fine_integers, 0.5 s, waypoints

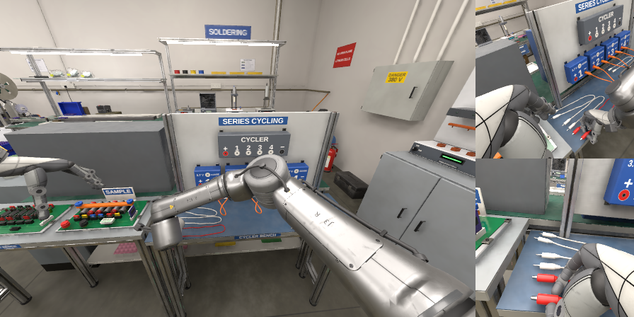R 610 254 769, 11 46 -88, 97 -25 -1, 4, tips 17 35 122, 19 63 123, 7 47 80, -11 43 71. L 513 402 1059, -12 -32 -94, -94 34 1, 104, tips 9 10 133, 25 -112 135, 6 -113 135, -11 -113 131. Base. Camera 146 -3 1339, 90 -7 -44, -8 -100 0
60961,25391,76923,-22051,-16962,-5505,362,1714,3500,12193,1888,6250,12317,723,4715,7979,-1062,4323,7094,51270,40156,105891,16312,-23219,2824,10370,875,1001,13306,2488,-11243,13486,649,-11261,13530,-1133,-11327,13128,0,0,0

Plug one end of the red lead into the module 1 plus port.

62841,20499,80200,-24336,-12849,-5940,0,1841,4755,11764,2103,5154,11766,727,4723,7368,-1061,4328,6563,51266,40080,105931,16317,-23227,2815,10370,875,1001,13306,2488,-11244,13485,649,-11261,13530,-1133,-11328,13128,7,1,0
